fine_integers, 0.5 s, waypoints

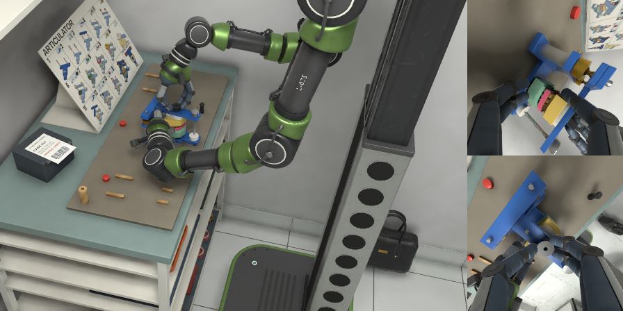R 455 -88 994, -2 -1 -100, -73 -68 2, 19, tips 0 -19 145, 12 16 146, -12 16 146. L 474 -42 929, 13 -81 -57, 43 -48 77, 50, tips 0 34 145, 12 -33 146, -12 -33 146. Base. Camera 102 1089 1947, 10 -72 -68, -97 -21 8
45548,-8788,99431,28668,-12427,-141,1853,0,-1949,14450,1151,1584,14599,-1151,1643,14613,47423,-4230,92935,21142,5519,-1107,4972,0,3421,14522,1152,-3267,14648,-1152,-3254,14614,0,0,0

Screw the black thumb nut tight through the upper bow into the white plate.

45658,-8613,99544,30553,-7105,-1,2387,0,-2103,14454,1151,1845,14614,-1151,1907,14627,47416,-4235,92936,21152,5515,-1098,4994,0,3421,14622,1151,-3260,14672,-1152,-3189,14604,1,-2,-2
